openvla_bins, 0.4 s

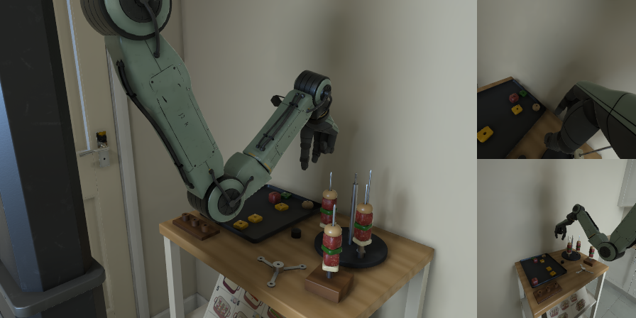R 205 4 1124, -10 92 39, 57 -26 78, 28, tips 19 24 149, 20 89 150, 8 52 89, -14 48 79. Base. Camera 584, -1 -95 -32

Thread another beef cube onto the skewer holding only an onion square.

65 146 163 123 144 125 61 128 128 128 128 128 128 128 128 128 128 128 128 128 128 128
